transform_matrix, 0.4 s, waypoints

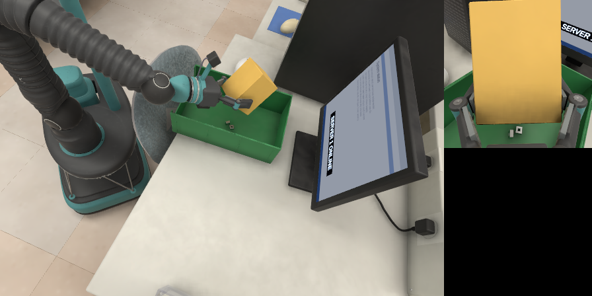R 353 521 842, 13 95 -27, 98 -8 19, 79. Camera 719 233 1357, -39 28 -88, 39 91 12
matrix: -0.163 0.978 0.130 0.353 0.293 -0.078 0.953 0.521 0.942 0.194 -0.274 0.842; gripper: 0.079

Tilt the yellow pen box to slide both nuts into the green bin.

matrix: -0.135 0.982 0.131 0.353 0.296 -0.086 0.951 0.520 0.946 0.167 -0.279 0.843; gripper: 0.076
